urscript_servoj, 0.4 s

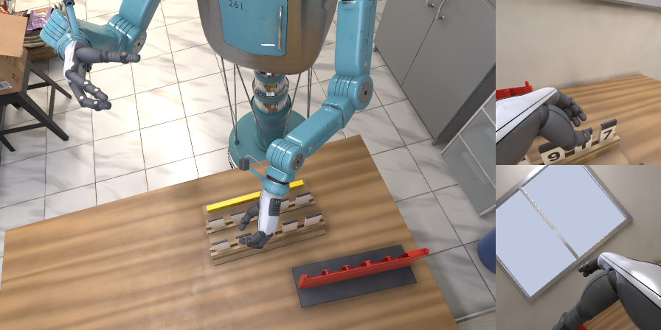R joints 49 20 -10 100 82 -57 52, 552 -85 485, -8 100 -6, 99 9 13, 96, tips 15 -12 123, 21 106 124, 4 106 125. L joints 37 16 -25 80 9 -53 76, 655 173 123, 38 -51 -77, -81 -59 -1, 17, tips 15 -31 124, 24 -63 125, 6 -63 125. Torso joints 361. Base. Camera 849 326 940, -41 -23 -88, -37 93 -8
servoj([0.8561, 0.3566, -0.1775, 1.7395, 1.4303, -0.9908, 0.9064]) # right
rq_move(0) # right
set_thumb([0.015, -0.012, 0.123]) # right
set_index([0.021, 0.106, 0.124]) # right
set_middle([0.004, 0.106, 0.125]) # right
servoj([0.6408, 0.2764, -0.4447, 1.3956, 0.1588, -0.9309, 1.3198]) # left
rq_move(210) # left
set_thumb([0.015, -0.031, 0.124]) # left
set_index([0.024, -0.063, 0.125]) # left
set_middle([0.006, -0.063, 0.125]) # left
set_torso([0.361])
set_base([0.000, 0.000, 0.0000])

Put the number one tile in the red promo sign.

servoj([0.6232, 0.2637, -0.4462, 1.3474, 0.1405, -0.8721, 1.3217]) # left
rq_move(237) # left
set_thumb([0.015, -0.036, 0.124]) # left
set_index([0.024, -0.057, 0.125]) # left
set_middle([0.006, -0.055, 0.126]) # left
